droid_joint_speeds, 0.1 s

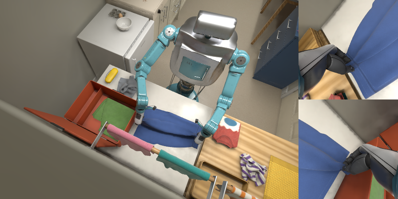R joints 59 22 -45 71 34 -80 30, 610 -197 97, -21 0 -98, 98 0 -21, 0, tips 16 38 125, 22 52 126, 5 53 125. L joints 41 12 -15 82 16 -101 14, 529 223 67, -41 0 -91, -91 0 41, 2, tips 15 -37 125, 21 -54 126, 5 -54 125. Torso joints 331. Base. Camera 918 -1 1278, -38 -17 -91, -43 90 2

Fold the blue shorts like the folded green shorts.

[0.18, -0.27, -0.02, -0.80, 0.08, 0.32, -0.30, 1.00, 0.000, 0.000, 0.000, 0.000, 0.000, 0.000, 0.000, 0.000, 0.000, 0.26, 0.03, -0.21, -0.49, 0.20, 0.07, 0.04, 1.00, 0.000, 0.000, 0.000, 0.000, 0.000, 0.000, 0.000, 0.000, 0.000, -0.008, 0.000, 0.000, 0.00]
